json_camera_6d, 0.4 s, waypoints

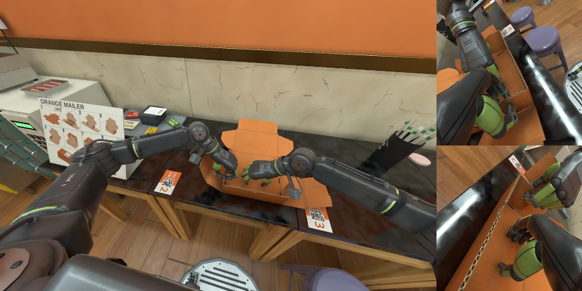R 152 156 602, 2 60 80, -97 -17 15, 49, tips 13 15 124, 21 80 125, 4 78 125, -12 81 122, -27 83 109. L 30 132 579, -2 79 61, -98 -13 14, 0, tips 19 -37 106, 20 -50 107, 6 -46 64, -10 -43 56, -22 -41 51. Base. Camera 549, 0 -72 -70
{"right": {"position": [0.152, 0.156, 0.602], "rotation": [-0.224, 0.779, -0.585, -0.974, -0.169, 0.148], "gripper": 0.049, "thumb": [0.013, 0.015, 0.124], "index": [0.021, 0.080, 0.125], "middle": [0.004, 0.078, 0.125], "ring": [-0.012, 0.081, 0.122], "little": [-0.027, 0.083, 0.109]}, "left": {"position": [0.030, 0.132, 0.579], "rotation": [-0.186, 0.600, -0.778, -0.982, -0.127, 0.137], "gripper": 0.000, "thumb": [0.019, -0.037, 0.106], "index": [0.020, -0.050, 0.107], "middle": [0.006, -0.046, 0.064], "ring": [-0.010, -0.043, 0.056], "little": [-0.022, -0.041, 0.051]}, "base": [0.000, 0.000, 0.000]}

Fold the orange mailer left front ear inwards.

{"right": {"position": [0.153, 0.164, 0.607], "rotation": [-0.216, 0.775, -0.593, -0.976, -0.159, 0.148], "gripper": 0.050, "thumb": [0.015, 0.015, 0.125], "index": [0.021, 0.079, 0.125], "middle": [0.004, 0.079, 0.125], "ring": [-0.012, 0.080, 0.122], "little": [-0.027, 0.083, 0.109]}, "left": {"position": [0.029, 0.135, 0.585], "rotation": [-0.184, 0.604, -0.775, -0.983, -0.126, 0.135], "gripper": 0.000, "thumb": [0.020, -0.056, 0.093], "index": [0.023, -0.034, 0.094], "middle": [0.006, -0.045, 0.063], "ring": [-0.010, -0.044, 0.056], "little": [-0.021, -0.040, 0.052]}, "base": [0.000, 0.000, 0.000]}
